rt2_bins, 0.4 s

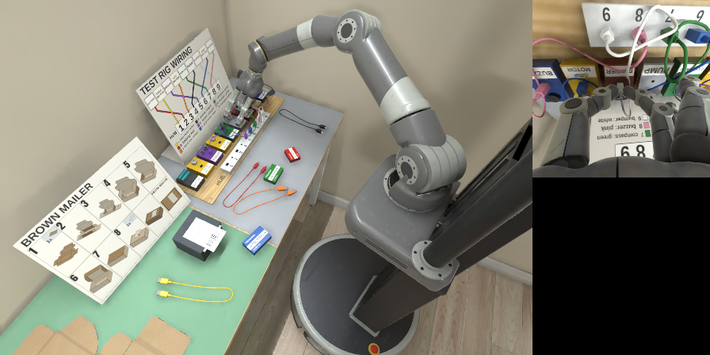R 799 -127 866, 24 15 -96, -21 97 10, 5, tips 0 -16 175, 30 95 176, 0 12 178, -30 96 176. Base. Camera 64 595 1777, 37 -44 -82, -76 -65 0

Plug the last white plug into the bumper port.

0 128 128 119 128 128 128 255 128 128 128 128 128 128 128 128 128 128 128 128 128 128 128
